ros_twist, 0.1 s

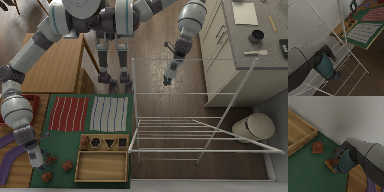R 885 -290 67, -1 0 -100, 100 7 -1, 17, tips 21 40 152, 31 77 154, 6 77 154. L 397 455 192, 0 0 -100, -93 38 -1, 28, tips 21 -24 153, 22 -91 154, 8 -54 93. Base. Camera 924 312 1210, -37 -1 -93, -1 100 -1

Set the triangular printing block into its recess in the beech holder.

right_twist: {linear: {x: -0.027, y: 0.089, z: 0.158}, angular: {x: 0.00, y: 0.00, z: 0.09}}
right_gripper: {position: 0.002}
right_thumb: {thumb_x: 0.000, thumb_y: -0.021, thumb_z: 0.010}
right_index: {index_x: -0.004, index_y: 0.014, index_z: 0.005}
right_middle: {middle_x: -0.007, middle_y: 0.012, middle_z: 0.009}
left_twist: {linear: {x: 0.000, y: 0.000, z: 0.000}, angular: {x: 0.00, y: 0.00, z: 0.00}}
left_gripper: {position: 0.028}
left_thumb: {thumb_x: 0.000, thumb_y: 0.000, thumb_z: 0.000}
left_index: {index_x: 0.000, index_y: 0.000, index_z: 0.000}
left_middle: {middle_x: 0.000, middle_y: 0.000, middle_z: 0.000}
cmd_vel: {linear: {x: 0.000, y: 0.000}, angular: {z: 0.00}}
